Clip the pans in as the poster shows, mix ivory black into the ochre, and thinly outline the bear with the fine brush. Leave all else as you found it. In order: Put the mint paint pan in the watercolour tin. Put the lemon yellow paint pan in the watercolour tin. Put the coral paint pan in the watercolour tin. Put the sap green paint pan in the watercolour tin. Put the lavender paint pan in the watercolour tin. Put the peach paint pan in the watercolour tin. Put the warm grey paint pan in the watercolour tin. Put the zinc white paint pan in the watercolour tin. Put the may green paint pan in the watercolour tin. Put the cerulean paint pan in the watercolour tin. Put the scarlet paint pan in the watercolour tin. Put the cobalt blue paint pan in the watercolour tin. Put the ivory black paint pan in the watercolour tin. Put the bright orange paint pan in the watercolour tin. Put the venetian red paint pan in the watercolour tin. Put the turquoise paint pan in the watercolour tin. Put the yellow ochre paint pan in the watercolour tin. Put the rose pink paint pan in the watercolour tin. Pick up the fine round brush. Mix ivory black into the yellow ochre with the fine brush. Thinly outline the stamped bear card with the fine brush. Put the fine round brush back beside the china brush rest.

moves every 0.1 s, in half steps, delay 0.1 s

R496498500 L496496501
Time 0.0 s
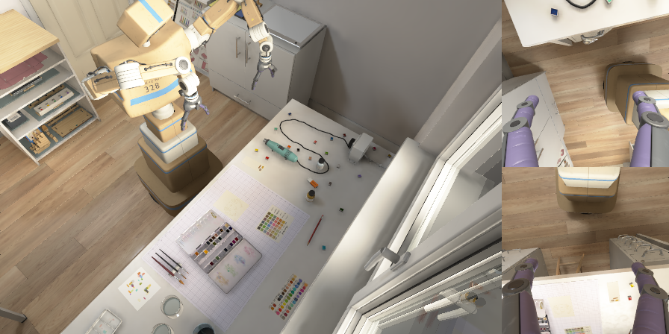C557 R444793507500600499573500569126t500426646i500574647e393712489 L527803587500600500427500431126t500575646i500426647e496707628

hold
L500496504499498498500
L504494509497496497500
L509490518495492498500
L514488525490490497500
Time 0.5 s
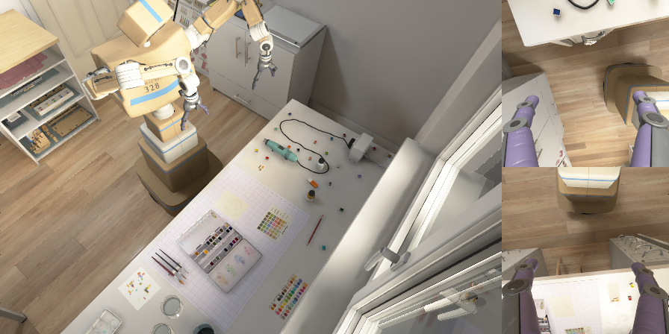C557 R444793507500600500573501569126t500426646i500574647e393712489 L527803589501600499429500430126t500575646i500426647e496707630

L516488530488486498500
L515490533488484496500
L514494535486484497500
L510500535482484499500e496542564
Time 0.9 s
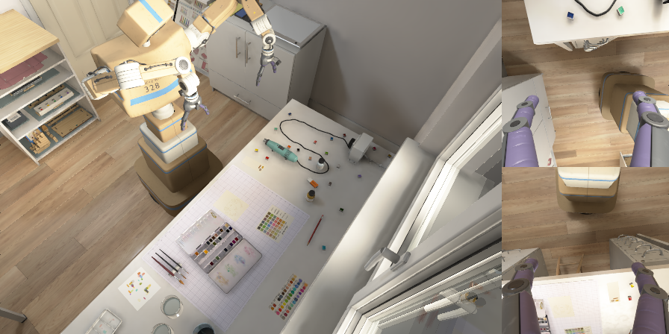C557 R444793507500600500573500569126t500426646i500574647e392712489 L532801595503599489437493423126t500575646i500426647e494711642

L506508532481484501500e497554568
L501516525480484504500e497562564
L496524512478486504500e500570554
L488532496477490507500e504584548
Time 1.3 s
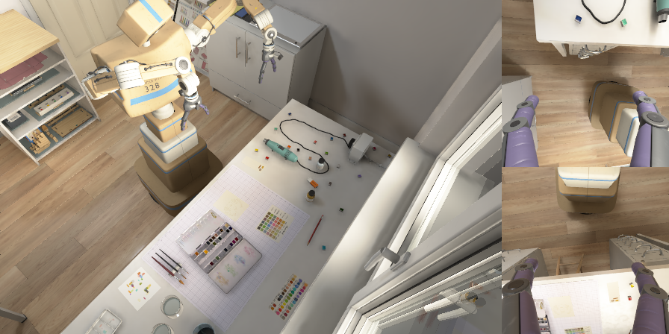C557 R444793507500600500573500569126t500426646i500574647e393712489 L533804600503597476445482418126t500575646i500426647e493720653

L482536477475496508500e510592535
L474540457476502510500e516596519
L468538435476508510500e522596502
L461532414478516509500e533602480
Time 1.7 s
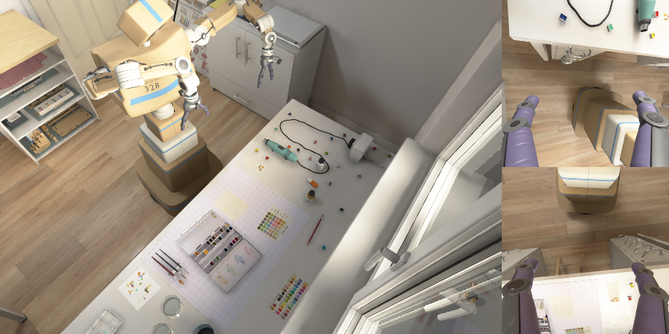C557 R444793507500600500573500569126t500426646i500574647e392712489 L529812593497591460448464422126t500575646i500426647e494738662

L457522397479524506500e538598461
L451510382480530504500e545588439
L446496371482536499500e546566421
R496498501 L442482370486540493500e548544405
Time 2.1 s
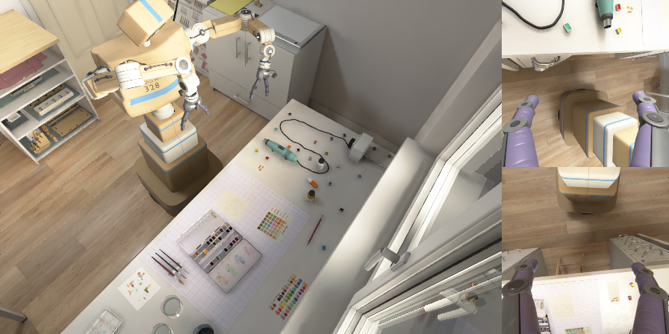C557 R444793507500600499573501569126t500426646i500574647e393711489 L521816571485584448438451439126t500575646i500426647e501757655

L439468374489544489500e545522396
L437460385494544485500e541496391
L435460403501542480500e532476392
L435464425507538480500e524462398
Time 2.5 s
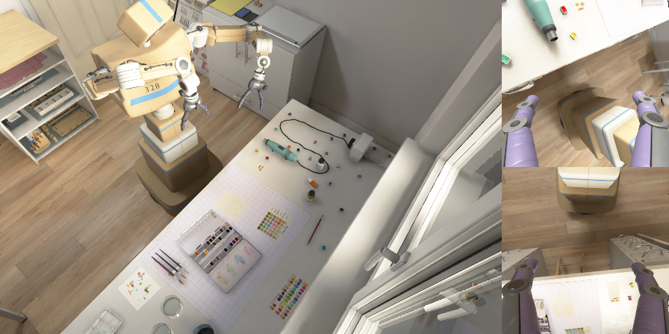C557 R444793507500600499573501569126t500426646i500574647e393712489 L508811546476583450418455464126t500575646i500426647e510762634

L442472452513530484500e516446412
L451480479521522487500e508432428
L461488500525512488500e501430444
L474494517527506487500e494434453
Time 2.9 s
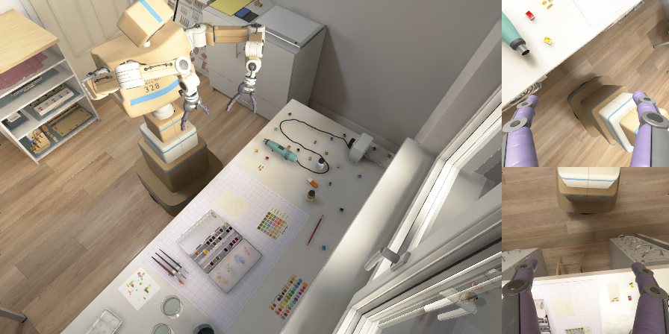C557 R444793507500600499573501569126t500426646i500574647e393712489 L497807538477591464408468477126t500575646i500426647e514751616

L487496527529500486500e490434459
L499496530527496487500e487436468
L507494534525494486500e484438476
L511490534523492487500e484442481
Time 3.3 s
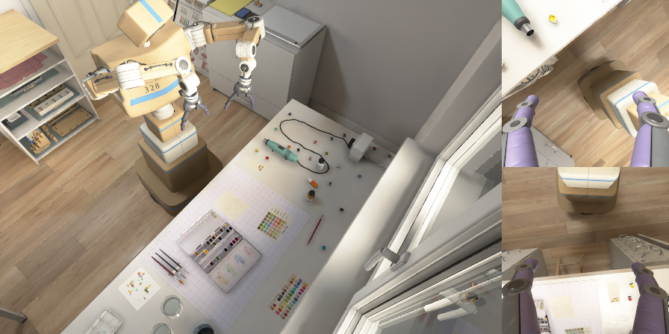C557 R444793507500600499573501569126t500426646i500574647e393712489 L496807543486597482406481471126t500575646i500426647e512738608

L514488535521490487500e483448483
L514488531516490487500e483458485
L513488527514492488500e487468488
L511488522512494491500e487472490
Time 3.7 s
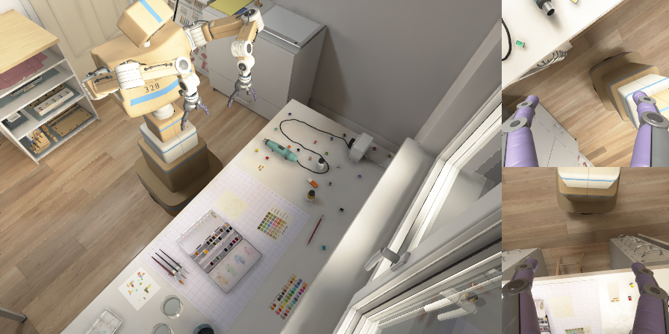C557 R444793507500600499573501569126t500426646i500574647e393712489 L500805551497600496407496463126t500575646i500426647e508726606

L509490516509494494500e491480493
L504494509505496496500
L500496504
hold
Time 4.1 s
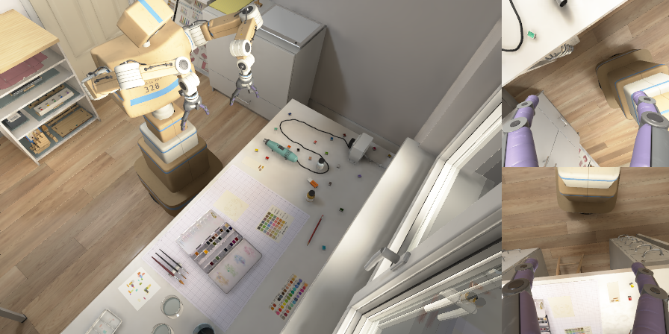C557 R444793507500600499573501569126t500426646i500574647e393712489 L502804554500600500408500460126t500575646i500426647e507723605

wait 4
L494494500
hold
hold
hold
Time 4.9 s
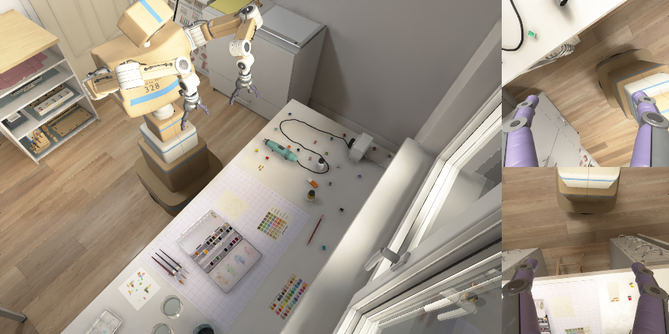C557 R444793507500600499573501569126t500426646i500574647e393712489 L502804554500600500408500460126t500575646i500426647e507723605

R497496499 L497494499
Re500504504 Le497502497
R496496501e499510507 Le496508500
Re497516508 Le496516500
Re496516510 L496496501e496518500
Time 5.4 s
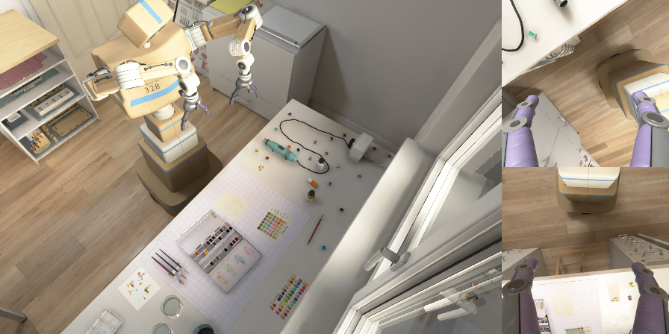C557 R444793507500600500573500569126t500426646i500574647e392712490 L502803554500600500408500460126t500575646i500426647e507723606

Re494518513 Le494518500
R496498500e496518512 L496498501e493516499
Re497516510 Le494512496
R497498499
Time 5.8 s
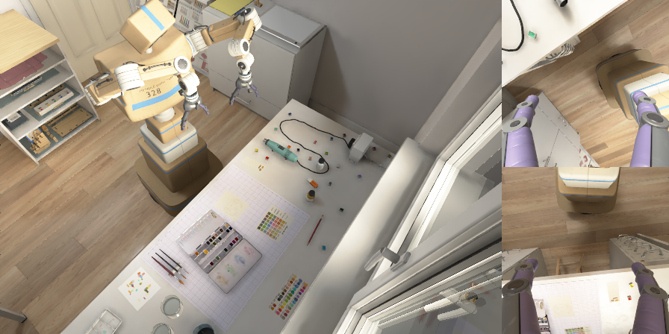C557 R444793507500600500573500569126t500426646i500574647e391716492 L502803554500600500408500460126t500575646i500426647e505727606

hold
hold
hold
hold
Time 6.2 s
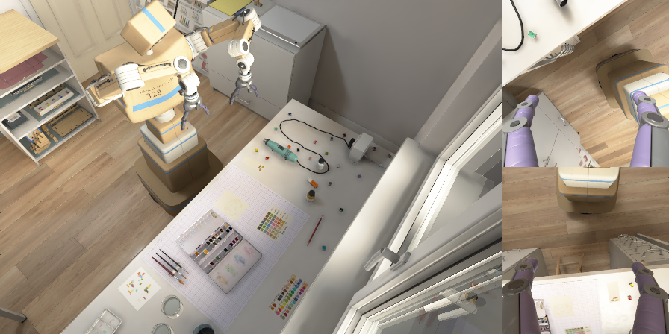C557 R444793507500600500573501569126t500426646i500574647e391716492 L502803554500600500408500460126t500575646i500426647e505727606

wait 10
B501500504
B502499511
B504498520
B506497528
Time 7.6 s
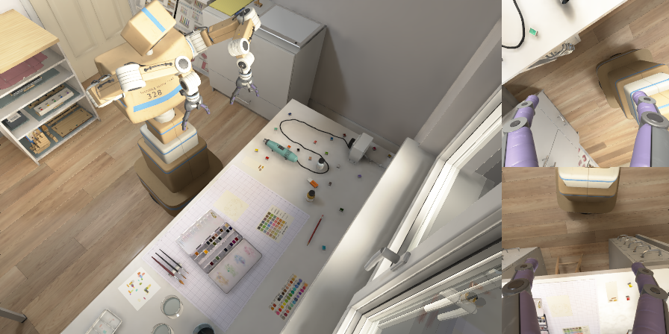C557 R446793508500600499571501571126t500426646i500574647e393716492 L502803556500600500409500458126t500575646i500426647e504727609

B508496536
B510495545
B512495553
B513494559
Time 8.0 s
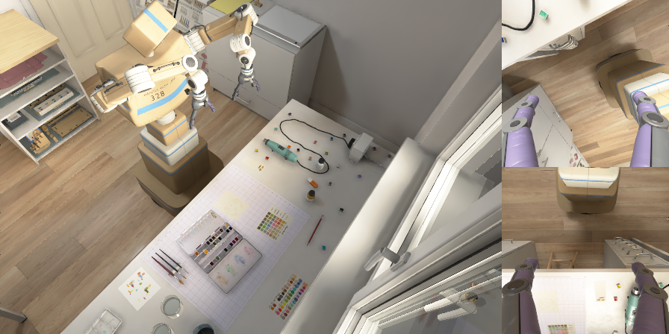C557 R454793511500600499563501578126t500426646i500574647e401716490 L504803565500600500414500448126t500575646i500426647e501727616

B515494566
B516493571
B517493577
B518493580
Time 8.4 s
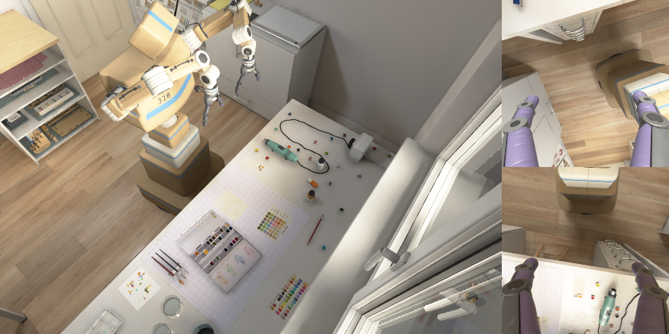C557 R466793519500600499547501588126t500426646i500574647e418716488 L506803582500600500426500433126t500575646i500426647e494727631

B519492585
B519492585
B519492586
B520492588
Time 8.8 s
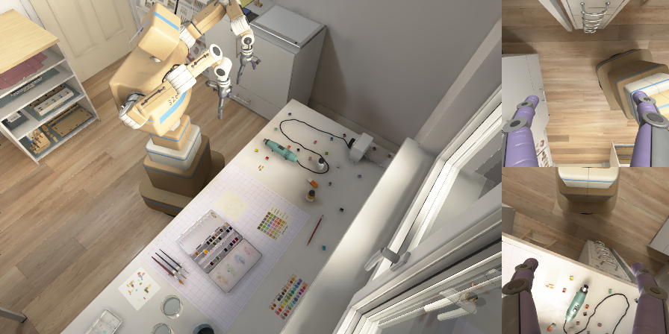C557 R480793533500600499524501597126t500426646i500574647e439716491 L503803603500600500444500417126t500575646i500426647e480727647

B520492587
B519492585
B518492584
B518493579
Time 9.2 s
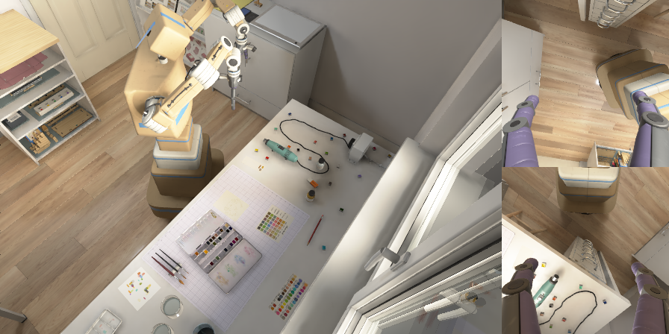C557 R490793549500600499500501600126t500426646i500574647e461716499 L495804623500600500466500406126t500575646i500426647e461727660

B518493577
B516493571
B514494565
B512495557
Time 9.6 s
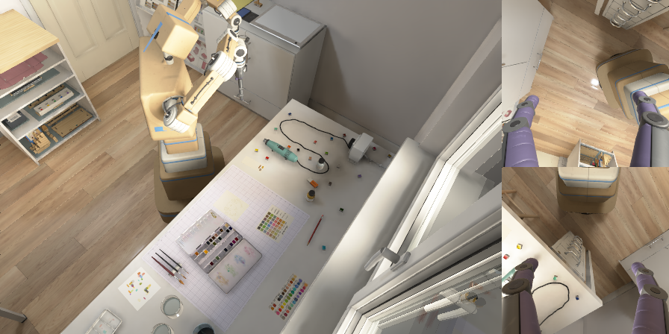C557 R495793565500600499478501598126t500426646i500574647e478716510 L485804638500600500487500401126t500575646i500426647e443727668

B511495551
B510495544
B508496535
B506497526
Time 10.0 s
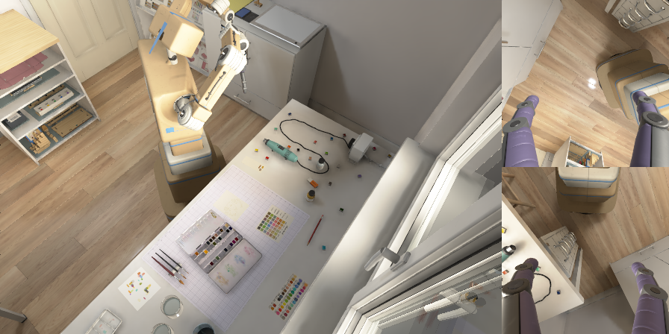C557 R496793576500600499465501594126t500426646i500574647e488716520 L476803647500600500500500400126t500575646i500426647e430727670

B504498519
B502499509
hold
hold
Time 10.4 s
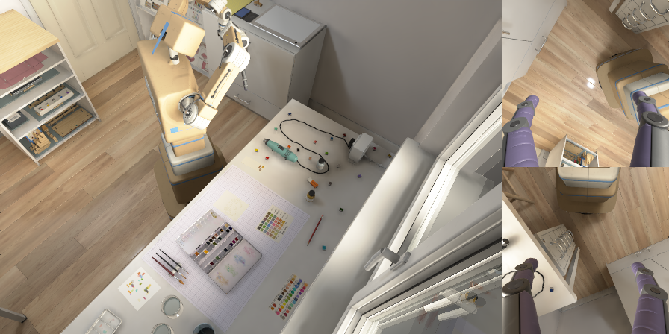C557 R496793579500600499461501592126t500426646i500574647e491716524 L473803649500600500505500400126t500575646i500426647e425727671

R512504487500504500500t500502500i500498500
R526512479501508502500t500505500i500495500e515500483
R534516471501510504500
R538516470501510504500t500504500i500496500
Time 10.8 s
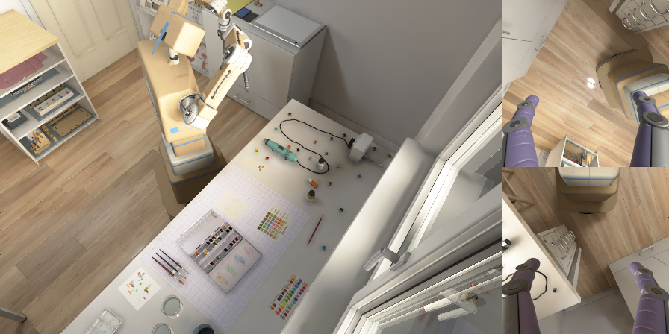C557 R500795577500600500464500593124t500429646i500570647e493716522 L473803649500600500505500400126t500575646i500426647e425727671

R538516470501512502500t500504500i500496500
R539516469501512502500t500509500i500496500
R538516470499512503500t500505500i500496500
R538518470499512503500t500507500i500491500
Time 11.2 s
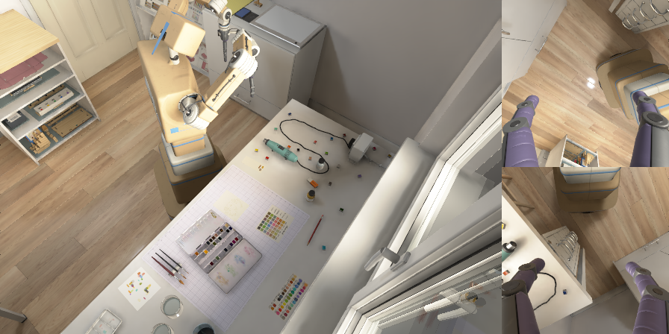C557 R509799570497600500473499596109t500438646i500564647e500719516 L473803649500600500505500400126t500575646i500426647e425727671

R538516470501512502500t500500499i500496500
R538516470501510502500t500506500i500496500
R538516470501510502500t500504500i500496500
R538518470499512503500t500507500
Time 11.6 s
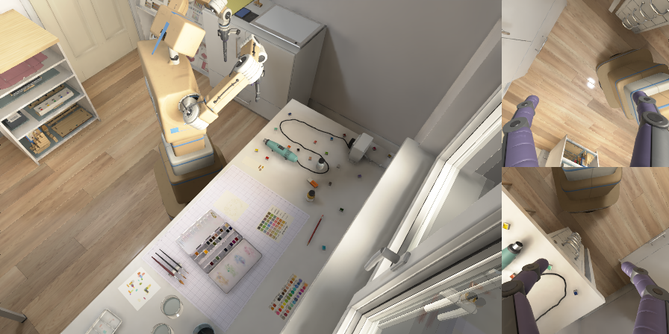C557 R516802566495600501480499598100t500442646i500559647e504721512 L473803649500600500505500400126t500575646i500426647e425727671

R537518468499512503500t500501500i500496500
R538516470501512502500t500506500i500496500
R539516469501512502500t500506500i500496500
R539516469501512502500t500507500i500491500
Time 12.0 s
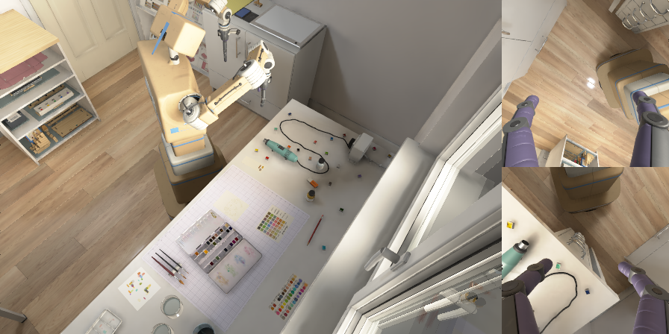C557 R525807559493600501489498599087t500449646i500553647e509725507 L473803649500600500505500400126t500575646i500426647e425727671

R538516470499512503500t500499500i500496500
R538518470499512503500t500506500i500485499
R538518470499510503500t500505499i500496500e509514496
R538518470501510502500t500509494i500496497e509514496
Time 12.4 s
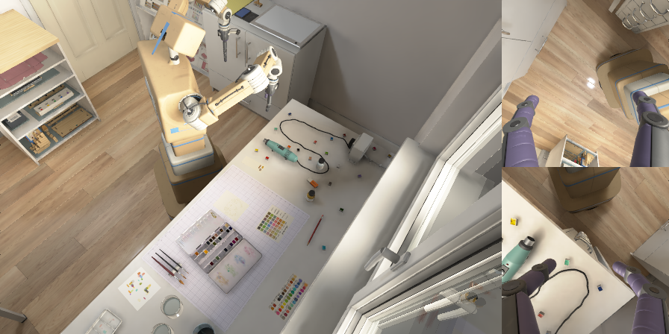C557 R533811554491600501497499600070t500455646i500542647e512728505 L473803649500600500505500400126t500575646i500426647e425727671

R538516470501512502500t500499500i500497499
R538516470501512502500t500506501i500484493
R538516470499512503500t500503496i500496493
R536518471499512503500i500500493
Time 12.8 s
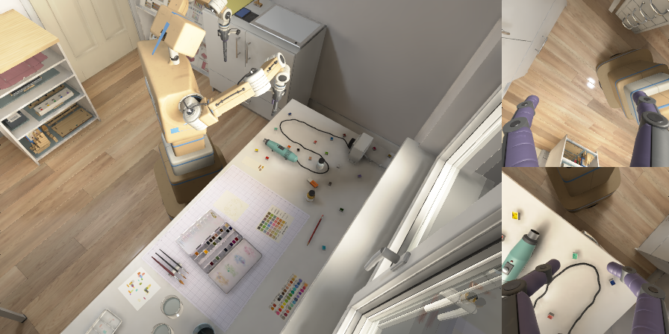C557 R540814549489599502505498600058t500459645i500534643e513731504 L473803649500600500505500400126t500575646i500426647e425727671

R534520471499512503500t500501493i500503493
R532524472499510503500t500502494i500499493
R525526477499508503500i500496494
R516524485500506500500t500502497
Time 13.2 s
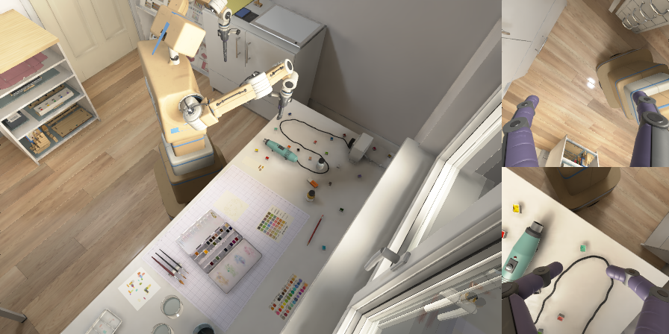C557 R548819543486599502512500599054t500463636i500534633e515735504 L473803649500600500505500400126t500575646i500426647e424727671

R508514493t500502497i500499498
R500504496499502498500t500503496
Rt500503499i500497499
Rt500503502i500493498
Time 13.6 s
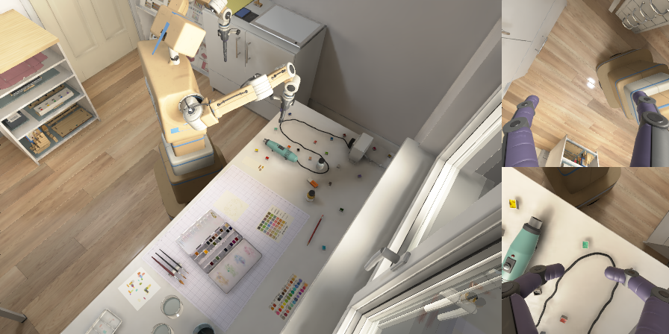C557 R549822542486599502515500599049t500466632i500532631e516738505 L473803649500600500505500400126t500575646i500426647e424727671

Rt500501499i500501500
Rt500500498
Ri500504501
R495496498t500500498
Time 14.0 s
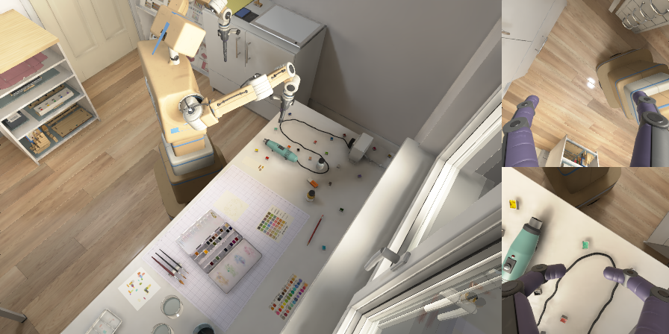C557 R549822542487599502515500599047t500467631i500531630e516738505 L473803649500600500505500400126t500575646i500426647e424727671

Rt500500499
hold
hold
R495514498t500501501i500498500
R492530497t500504500i500493498
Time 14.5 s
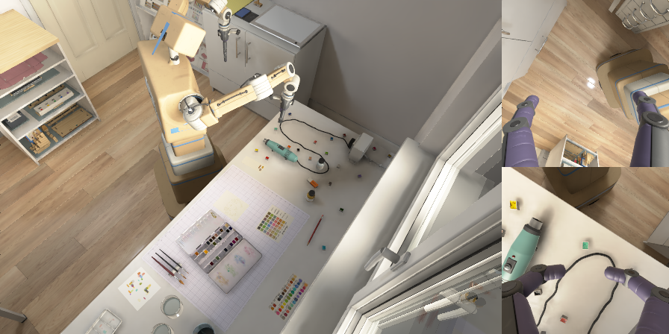C557 R549822542487599502515500599047t500467630i500532631e516738504 L473803649500600500505500400126t500575646i500426647e425727671

R490544497t500501500i500498499
R490546497t500505498i500492498
R488548498t500504500i500498501
R488548498t500505499i500495499
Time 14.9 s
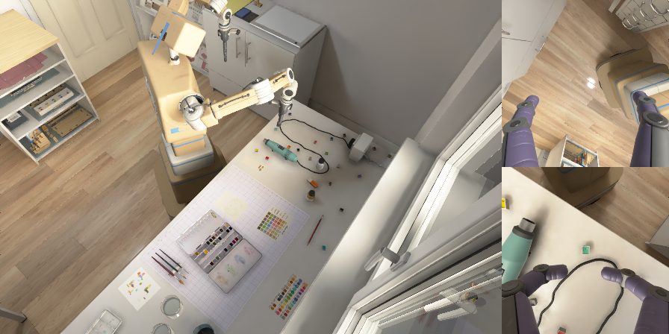C557 R548831542486599502515500599038t500471629i500526629e518742503 L473803649500600500505500400126t500575646i500426647e425727671

R488550498t500504501i500498502
R490548497t500501500i500497500
R490540497502498499500t500505498i500491497
R493530499t500500499i500498499
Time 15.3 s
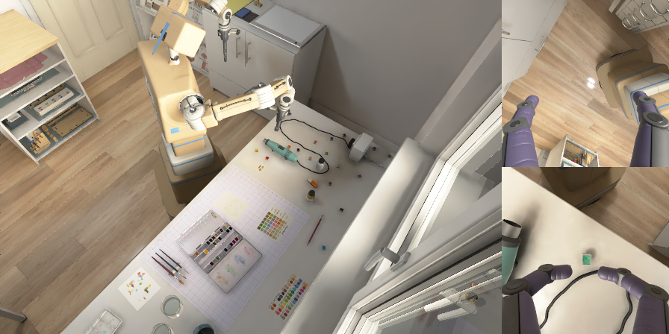C557 R546842542486599502515500599030t500476630i500522630e520749503 L473803649500600500505500400126t500575646i500426647e424727671

R495516498t500505498i500491497
R495504498500500500500t500501502i500503503
R497498499t500502500i500497500
Rt500499501i500505502
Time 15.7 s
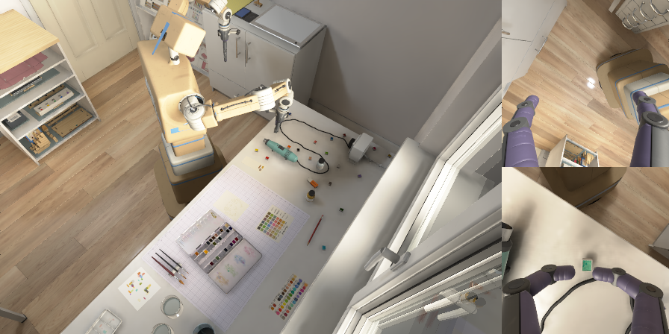C557 R545845542486599502514500599021t500479629i500517629e521752502 L473803649500600500505500400126t500575646i500426647e424727671

Rt500499501i500503501
R497498497t500499501
R497508499
R498518501
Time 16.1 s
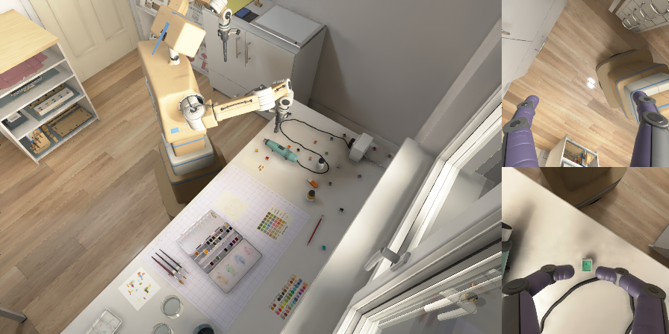C557 R545845542486599502514500599025t500478630i500520630e521752502 L473803649500600500505500400126t500575646i500426647e424727671

R498522501
R497518499
hold
hold
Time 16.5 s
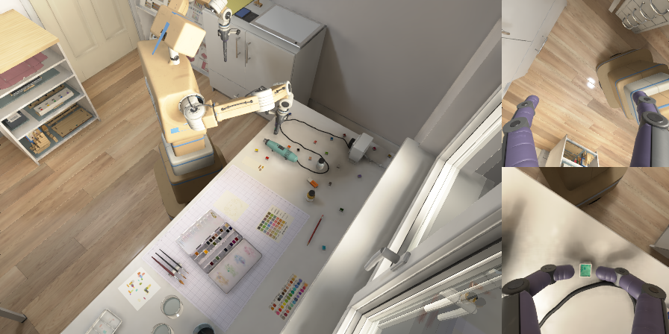C557 R545850543486599502514500599026t500478630i500521630e521755504 L473803649500600500505500400126t500575646i500426647e425727671

hold
R497498497
R497500497
hold
R497502499
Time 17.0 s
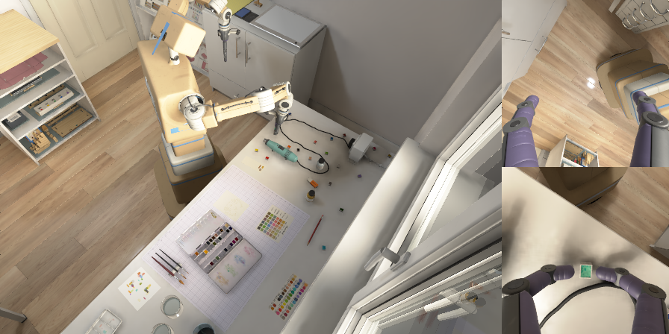C557 R545850543486599502514500599026t500478630i500521630e521755504 L473803649500600500505500400126t500575646i500426647e424727671

hold
hold
R499500496
R499502496
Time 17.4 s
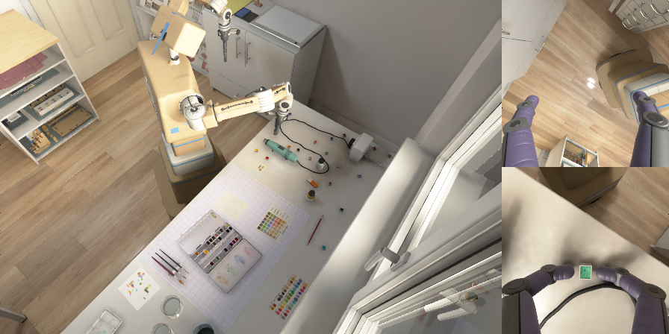C557 R545851543486599502514500599026t500478630i500521630e521756504 L473803649500600500505500400126t500575646i500426647e424727671

hold
R497500499
R497500499
R497502499e500518506
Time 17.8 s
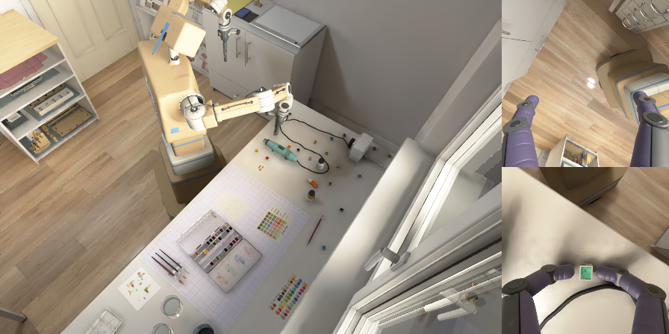C557 R545851543486599502514500599025t500478630i500521630e521756504 L473803649500600500505500400126t500575646i500426647e424727671

R497496499e499502507
hold
hold
hold
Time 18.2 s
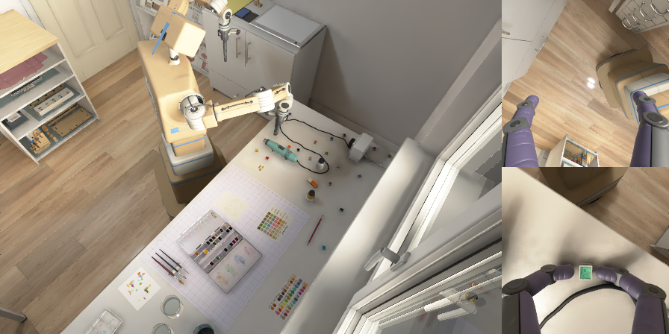C557 R545851543486599502514500599026t500478630i500521630e521756504 L473803649500600500505500400126t500575646i500426647e425727671

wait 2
R500498500t500501500
Rt500506500i500495500
hold
R497498499i500495500
